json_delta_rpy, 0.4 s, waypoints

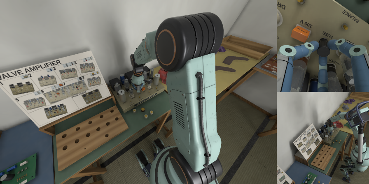R 451 -78 93, 0 0 -100, -1 100 0, 20, tips 0 -17 146, 17 9 147, -16 9 147. Base. Camera 43 170 629, 55 -34 -77, -52 -85 0

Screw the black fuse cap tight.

{"arm": {"position": {"x": -0.2, "y": -0.1, "z": 0.8}, "rotation": {"roll": -0.5, "pitch": 0.1, "yaw": -27.5}, "grip": 0.03, "thumb": {"thumb_x": 0.0, "thumb_y": 7.8, "thumb_z": -4.3}, "index": {"index_x": -13.1, "index_y": -6.1, "index_z": -6.2}, "middle": {"middle_x": 11.9, "middle_y": -6.9, "middle_z": -6.2}}, "base": {"forward": -0.1, "left": 0.2, "turn_left": 0.0}}
